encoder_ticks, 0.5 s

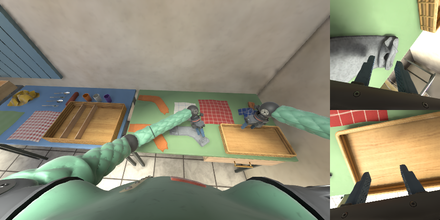R joints -4 84 -25 113 71 -66 29, 521 -599 962, 0 0 -100, 0 -100 0, 58. L joints 32 1 -64 79 72 -89 5, 519 -291 853, -57 -37 -73, -61 -41 68, 40. Torso joints 916. Base. Head 0 52. Camera 136 -9 1667, 61 0 -79, 0 -100 -1
2001,2999,1765,3338,2854,1293,2375,58,2415,2063,1324,2946,2864,1037,2109,40,916,0,0,2048,2048,2639

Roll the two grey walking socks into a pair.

2001,2998,1765,3338,2854,1293,2375,58,2428,2067,1303,2980,2820,1035,2149,40,916,0,0,2048,2048,2639
